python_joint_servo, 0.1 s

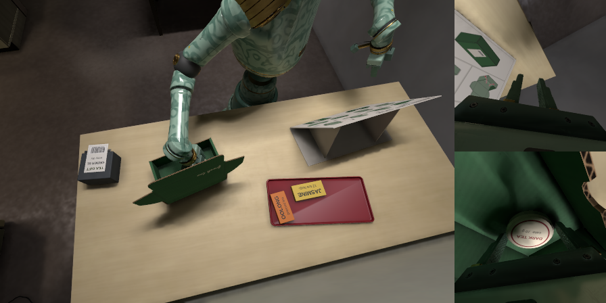R joints -37 15 59 91 86 -95 -58, 52 -565 19, 23 12 -96, -47 88 0, 100. L joints 52 34 -74 115 73 -126 117, 436 170 166, 40 22 -89, -7 97 21, 30. Torso joints 418. Base. Camera 279 -735 853, -20 33 -92, 83 56 2
right.servo_j([-0.651, 0.264, 1.022, 1.595, 1.509, -1.664, -1.009])
right.gripper.move(0.100)
left.servo_j([0.904, 0.600, -1.295, 2.014, 1.269, -2.197, 2.036])
left.gripper.move(0.030)
torso.move(0.418)
base.move(0.000, 0.000, 0.000)

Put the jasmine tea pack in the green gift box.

right.servo_j([-0.722, 0.277, 1.043, 1.698, 1.584, -1.714, -0.916])
left.servo_j([0.904, 0.601, -1.295, 2.015, 1.269, -2.196, 2.036])
